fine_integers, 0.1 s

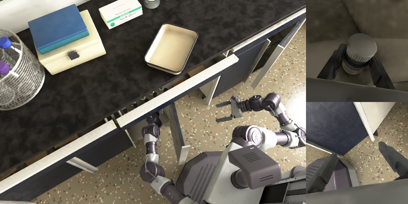R 225 -394 55, 72 41 -56, 33 -91 -26, 104. L 630 -307 37, 46 -76 -45, -85 -52 1, 55. Camera 242 215 1340, 26 -34 -90, -87 -49 -7
22458,-39406,5453,-24643,-2567,-12088,10400,63026,-30717,3682,20172,-11278,12340,5453

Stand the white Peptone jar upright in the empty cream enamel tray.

22448,-39401,5456,-24646,-2576,-12103,10400,62983,-30661,4155,20164,-11278,12346,4505
